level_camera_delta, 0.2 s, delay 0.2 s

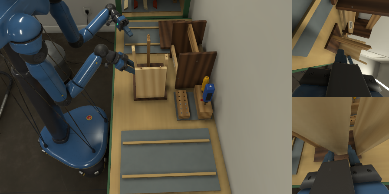R -64 1109 1021, 75 66 6, 11 -3 -99, 45. L -98 1134 1344, 61 35 -72, 22 -94 -27, 0. Base. Camera 1278, 0 80 59, 100 0 0

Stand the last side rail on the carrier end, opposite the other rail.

R491539490502507508490 L500500500 B500500500
